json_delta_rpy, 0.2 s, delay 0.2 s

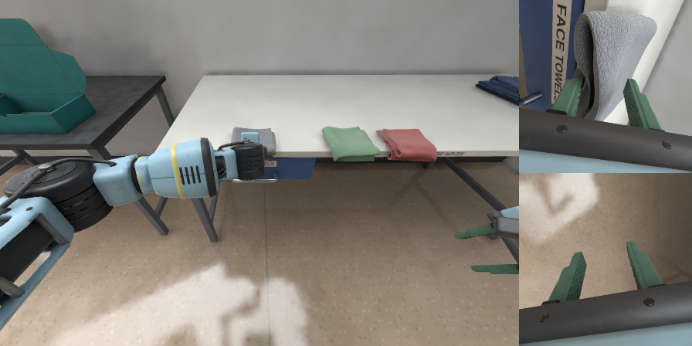R 371 -435 813, 26 1 -97, 97 1 26, 50. L 701 26 820, 87 1 -50, 50 0 87, 47. Base. Head 0 46. Camera 232 0 1182, 70 0 -72, 0 -100 0

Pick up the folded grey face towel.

{"left": {"position": {"x": -2.9, "y": -0.2, "z": -1.1}, "grip": 0.24}}
